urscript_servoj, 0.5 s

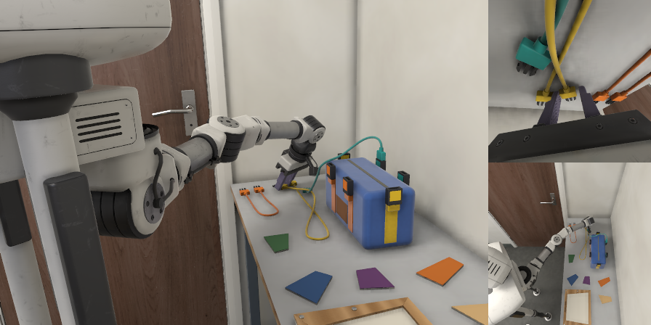R joints -32 94 114 34 98 83 83, 913 313 18, -3 51 -86, -100 -6 0, 36. Torso joints 518. Base. Camera 1 -567 467, 62 73 -28, 75 -66 -6
servoj([-0.5528, 1.6382, 1.9928, 0.5876, 1.7176, 1.4490, 1.4431])
rq_move(172)
set_torso([0.518])
set_base([0.000, 0.000, 0.0000])

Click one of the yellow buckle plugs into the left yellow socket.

servoj([-0.5567, 1.6509, 1.9894, 0.5954, 1.7144, 1.4585, 1.4454])
rq_move(255)
set_base([0.000, 0.000, -0.0003])
